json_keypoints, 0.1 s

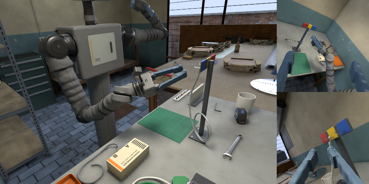R 589 -7 289, 67 66 33, 74 -62 -27, 23. L 197 249 526, 73 -60 -33, -47 -79 40, 124. Camera 871 -576 495, -61 67 -42, 76 65 -5
{"right": {"points": [507.9, -86.2, 250.0, 573.1, 6.5, 294.9, 604.5, -19.8, 283.3]}, "left": {"points": [109.0, 320.1, 565.8, 163.4, 191.6, 555.3, 230.4, 305.4, 497.7]}}

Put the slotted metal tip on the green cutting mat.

{"right": {"points": [520.0, -76.8, 229.4, 587.5, 9.3, 283.0, 618.2, -17.3, 270.3]}, "left": {"points": [109.1, 320.1, 565.9, 163.4, 191.6, 555.4, 230.5, 305.3, 497.8]}}
